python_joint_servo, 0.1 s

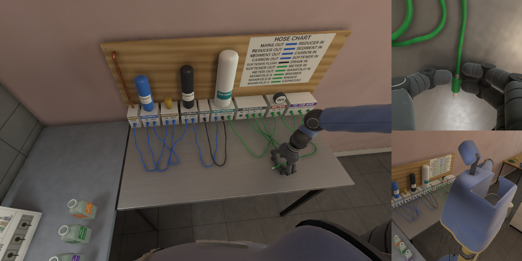R joints 81 73 -124 108 -49 -12 -73, 512 -536 2, -1 5 -100, -97 -25 0, 14, tips 0 -19 159, 15 18 159, -15 18 160. Torso joints 929. Base. Head -9 51. Camera 130 -22 889, 62 -9 -78, -16 -99 -1
arm.servo_j([1.418, 1.270, -2.156, 1.891, -0.860, -0.208, -1.282])
arm.gripper.move(0.014)
arm.move_thumb(0.000, -0.019, 0.159)
arm.move_index(0.015, 0.018, 0.159)
arm.move_middle(-0.015, 0.018, 0.160)
torso.move(0.929)
base.move(0.000, 0.000, 0.000)
head.move(-0.157, 0.891)

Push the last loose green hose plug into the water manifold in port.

arm.servo_j([1.417, 1.270, -2.156, 1.889, -0.856, -0.207, -1.284])
arm.gripper.move(0.007)
arm.move_thumb(0.000, -0.016, 0.159)
arm.move_index(0.015, 0.014, 0.160)
arm.move_middle(-0.015, 0.013, 0.160)
head.move(-0.156, 0.891)
